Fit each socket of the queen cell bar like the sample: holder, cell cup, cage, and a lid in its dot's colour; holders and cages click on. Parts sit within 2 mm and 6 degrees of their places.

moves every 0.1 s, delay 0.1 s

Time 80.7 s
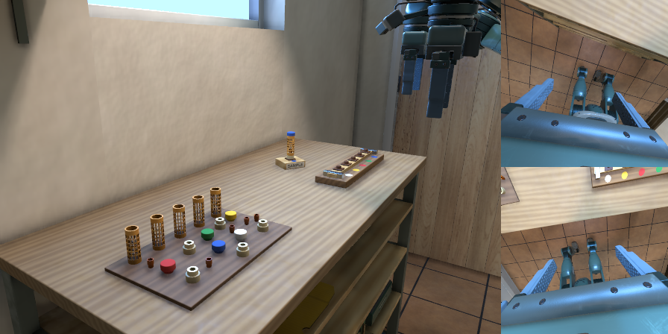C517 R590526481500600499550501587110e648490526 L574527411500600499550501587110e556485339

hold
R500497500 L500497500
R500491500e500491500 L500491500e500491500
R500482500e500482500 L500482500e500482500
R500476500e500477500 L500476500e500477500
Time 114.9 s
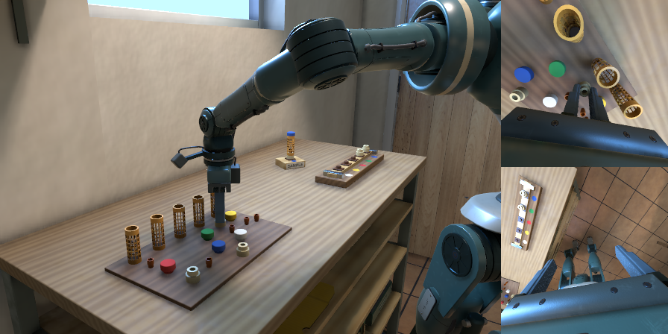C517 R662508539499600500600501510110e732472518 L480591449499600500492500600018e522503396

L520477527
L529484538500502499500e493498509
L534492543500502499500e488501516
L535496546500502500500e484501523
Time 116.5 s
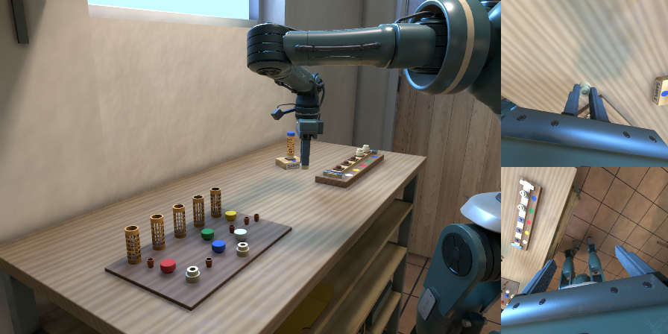C517 R662508539500600500600500510110e732472518 L535580514499600500502500600018e506502449

L540498542e512497556
L540497541500502500500e517496555
L541497541500502500500e521497553
L541497541501502500500
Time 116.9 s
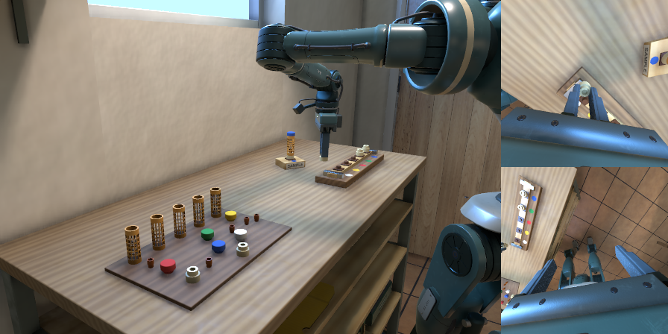C517 R662508539500600500600500510110e732472518 L554579534500600499505501600018e511501473

L541497541501502500500
L542498540500502500500
L541499538500502500500
L535503532
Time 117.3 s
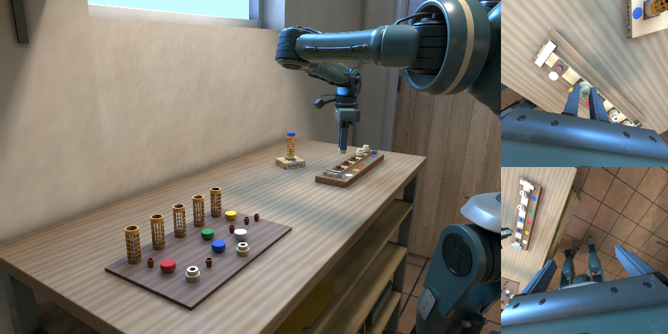C517 R662508539500600500600500510110e732472518 L572578551499600500508500600018e524502493

L527506525501501499500
L515509516501501499500
L506510507
L501509502
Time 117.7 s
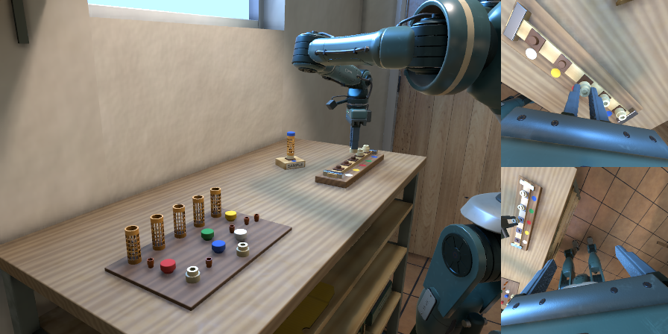C517 R662508539499600500600501510110e732472518 L582581560500600500509500600018e535504504

L500505500
L500503500
L500501500
hold
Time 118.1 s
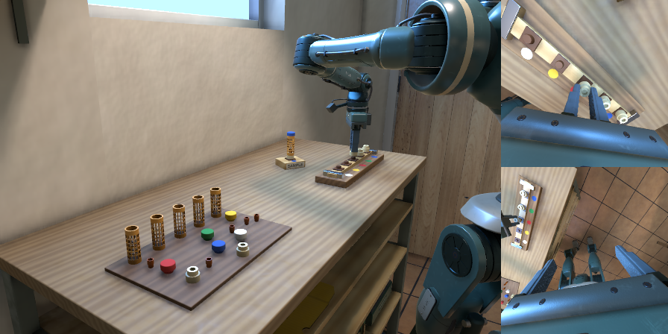C517 R662508539499600500600501510110e732472518 L582583560500600500510500600018e535505505

hold
L500501500
L500503500
L500505500
L500506500
hold
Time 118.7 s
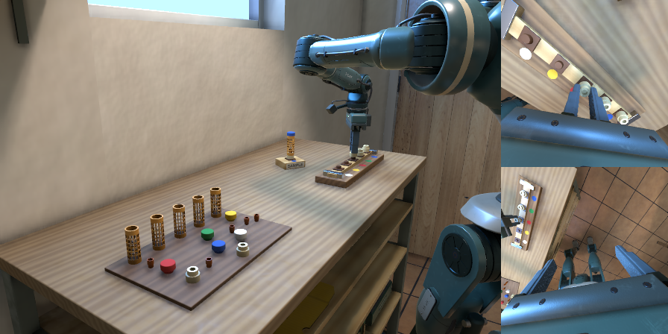C517 R662508539499600500600501510110e732472518 L582584560500600500510500600018e536506505

hold
hold
L500506500
L500510500
L500514500
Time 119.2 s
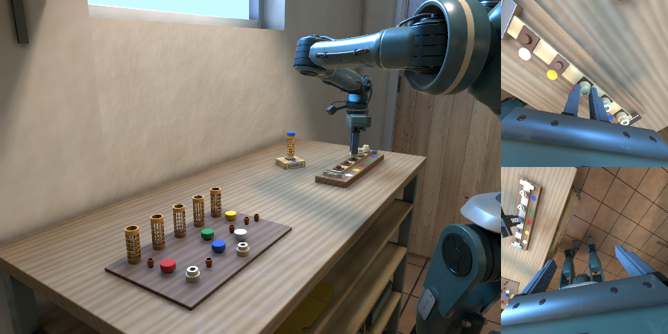C517 R662508539499600500600501510110e732472518 L582585560500600500510500600018e536506505

L500518500
hold
hold
hold
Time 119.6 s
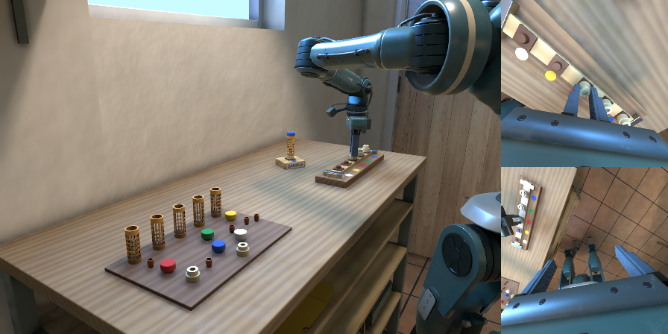C517 R662508539499600500600501510110e732472518 L582586560500600501510499600018e536508505

hold
L500505500
L500500500
L500498500
hold
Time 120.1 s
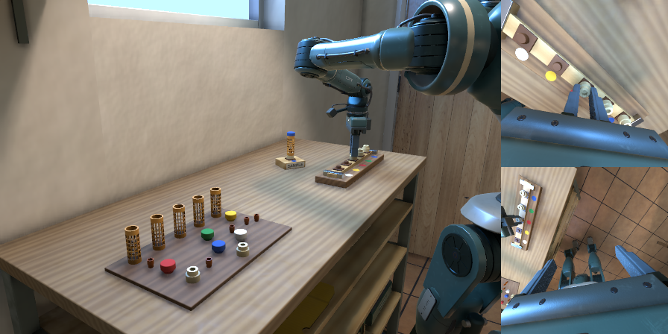C517 R662508539499600500600501510110e732472518 L582587560500600500510500600018e536507505

hold
L500498500500500500512
hold
hold
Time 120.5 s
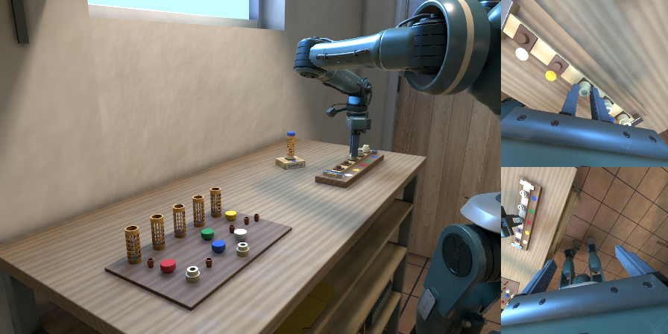C517 R662508539499600500600501510110e732472518 L582587560500600500510500600022e536507505

hold
L500497500
L499489499
L491485494e491488494
